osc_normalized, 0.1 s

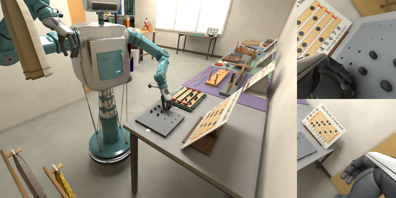R 356 -330 432, 0 0 -100, 95 30 0, 33, tips 15 23 124, 24 71 125, 6 70 125. L 516 172 17, 0 0 -100, -99 17 0, 8, tips 15 -34 124, 24 -58 125, 7 -58 125. Base. Camera 1042 -542 595, -60 62 -50, 70 71 4

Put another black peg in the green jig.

[0.000, 0.000, 0.000, 0.000, 0.000, 0.000, 0.32, 0.000, 0.000, 0.000, 0.000, 0.000, 0.000, 0.000, 0.000, 0.000, 0.000, 0.000, 0.055, 0.000, 0.000, 0.000, 1.00, 0.000, 0.000, 0.000, 0.000, 0.000, 0.000, 0.000, 0.000, 0.000, 0.000, 0.000, 0.000]
